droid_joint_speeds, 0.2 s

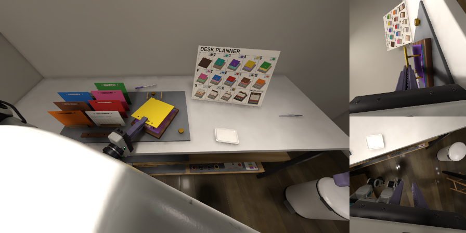R joints 119 74 -104 124 -76 97 -130, 350 -320 1031, 0 0 -100, 0 -100 0, 30. L joints 40 74 -117 125 -74 -80 -139, 390 298 888, 99 -9 -8, -8 0 -100, 2. Torso joints 379. Base. Head 24 52. Camera 139 31 1342, 57 25 -78, 41 -91 0

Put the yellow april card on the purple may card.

[0.00, 0.00, 0.00, 0.00, 0.00, 0.00, 0.00, 0.77, -0.02, -0.04, 0.01, -0.07, -0.02, -0.03, 0.01, 1.00, 0.000, 0.000, 0.000, 0.00, 0.00, 0.00]
